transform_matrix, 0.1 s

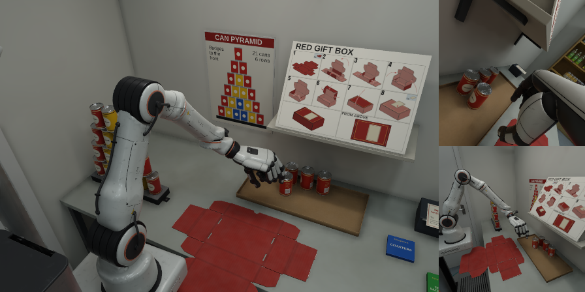R 609 -226 139, 8 -27 -96, 28 -92 28, 44, tips 22 21 177, 22 112 178, 9 62 105, -14 57 93, -30 55 85. Base. Camera -332 -517 1011, 72 38 -58, 42 -90 -6
matrix: 0.957 0.280 0.079 0.609 0.290 -0.918 -0.269 -0.226 -0.003 0.280 -0.960 0.139; gripper: 0.044; thumb: 0.022 0.021 0.177; index: 0.022 0.112 0.178; middle: 0.009 0.062 0.105; ring: -0.014 0.057 0.093; little: -0.030 0.055 0.085
base: 0.000 0.000 0.000

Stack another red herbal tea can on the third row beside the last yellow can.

matrix: 0.962 0.261 0.081 0.660 0.274 -0.921 -0.279 -0.244 0.002 0.290 -0.957 0.128; thumb: 0.021 0.022 0.177; middle: 0.008 0.062 0.105
